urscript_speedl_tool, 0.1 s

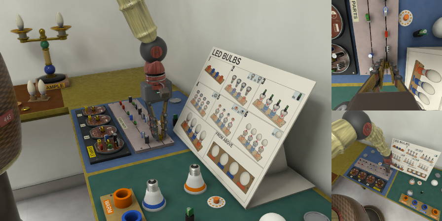R -47 469 930, 0 100 0, 93 0 37, 17. Base. Camera 1286, -2 39 92, 100 6 0

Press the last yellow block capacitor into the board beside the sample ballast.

speedl(in_tool([0.000, 0.001, 0.003, 0.00, 0.00, 0.00]), a=5)
rq_move(254)
set_base([0.000, 0.000, 0.00])
